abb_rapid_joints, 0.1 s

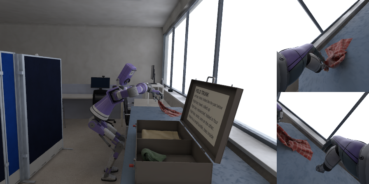R joints 149 57 -95 127 57 -63 66, 555 -125 213, 36 9 -93, 90 23 37, 60, tips 15 10 124, 21 84 126, 4 85 125, -12 85 122. L joints 128 64 -83 110 71 -54 31, 601 212 144, 21 -7 -97, -91 36 -23, 0, tips 14 -44 122, 21 -56 125, 4 -52 124, -13 -51 122. Torso joints 285. Base. Camera 301 -2166 543, 1 99 -12, 100 -1 3
T_ROB_R: MoveAbsJ [148.5,57.5,-95.4,126.6,56.7,-62.9,66.3], vmax, fine, tool0;
T_ROB_R: g_MoveTo 59.9;
T_ROB_R: Set_thumb [14.8,9.7,124.5];
T_ROB_R: Set_index [21.1,84.3,125.5];
T_ROB_R: Set_middle [4.4,84.8,125.4];
T_ROB_R: Set_ring [-12.4,84.9,121.7];
T_ROB_L: MoveAbsJ [128.5,64.3,-83.3,109.8,70.8,-53.8,30.6], vmax, fine, tool0;
T_ROB_L: g_MoveTo 0.0;
T_ROB_L: Set_thumb [14.4,-44.4,121.9];
T_ROB_L: Set_index [21.0,-56.5,125.1];
T_ROB_L: Set_middle [3.9,-52.5,123.8];
T_ROB_L: Set_ring [-12.6,-51.2,121.7];
Set_torso [285.5];
Set_base [0.0,0.0,0.0];

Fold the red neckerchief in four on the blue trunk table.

T_ROB_R: MoveAbsJ [148.5,57.4,-95.5,126.7,56.7,-63.0,66.4], vmax, fine, tool0;
T_ROB_R: g_MoveTo 60.1;
T_ROB_R: Set_thumb [14.6,9.8,124.5];
T_ROB_R: Set_index [21.1,84.8,125.6];
T_ROB_R: Set_middle [3.9,85.1,125.4];
T_ROB_R: Set_ring [-12.4,84.7,121.7];
T_ROB_L: MoveAbsJ [131.4,70.6,-83.7,119.3,67.8,-55.6,37.9], vmax, fine, tool0;
T_ROB_L: Set_thumb [16.6,-53.4,117.9];
T_ROB_L: Set_index [20.3,-46.5,121.2];
T_ROB_L: Set_middle [4.0,-51.5,123.4];
T_ROB_L: Set_ring [-12.6,-51.1,121.7];
Set_base [-0.1,-0.1,0.0];
